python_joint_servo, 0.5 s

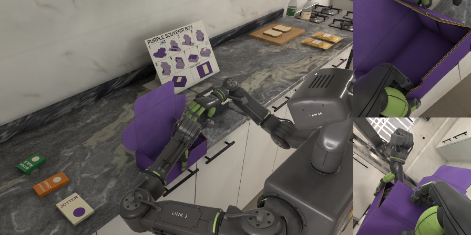R joints 50 28 -17 73 109 -88 -62, 531 -134 1012, 2 64 -77, 2 77 64, 59, tips 15 10 125, 21 82 125, 4 85 125, -12 86 122, -27 88 109. L joints 75 22 -71 104 57 -96 66, 468 24 938, -22 3 -98, -97 14 22, 0, tips 16 -37 124, 21 -51 125, 4 -49 125, -12 -45 120, -28 -49 109. Torso joints 388. Base. Camera -127 659 1759, 57 -59 -57, -72 -70 0
right.servo_j([0.877, 0.484, -0.302, 1.274, 1.908, -1.538, -1.085])
right.gripper.move(0.059)
right.move_thumb(0.015, 0.010, 0.125)
right.move_index(0.021, 0.082, 0.125)
right.move_middle(0.004, 0.085, 0.125)
right.move_ring(-0.012, 0.086, 0.122)
right.move_little(-0.027, 0.088, 0.109)
left.servo_j([1.316, 0.389, -1.241, 1.818, 0.992, -1.681, 1.150])
left.gripper.move(0.000)
left.move_thumb(0.016, -0.037, 0.124)
left.move_index(0.021, -0.051, 0.125)
left.move_middle(0.004, -0.049, 0.125)
left.move_ring(-0.012, -0.045, 0.120)
left.move_little(-0.028, -0.049, 0.109)
torso.move(0.388)
base.move(0.000, 0.000, 0.000)

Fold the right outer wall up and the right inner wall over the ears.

right.servo_j([0.905, 0.435, -0.368, 1.264, 1.836, -1.519, -1.085])
right.gripper.move(0.064)
right.move_thumb(0.015, 0.008, 0.125)
right.move_index(0.021, 0.090, 0.125)
right.move_middle(0.004, 0.086, 0.125)
right.move_ring(-0.013, 0.086, 0.122)
left.servo_j([1.312, 0.389, -1.244, 1.814, 0.993, -1.677, 1.145])
left.move_thumb(0.016, -0.067, 0.110)
left.move_index(0.019, -0.030, 0.115)
left.move_middle(0.005, -0.045, 0.123)
left.move_ring(-0.011, -0.044, 0.120)
left.move_little(-0.028, -0.050, 0.109)
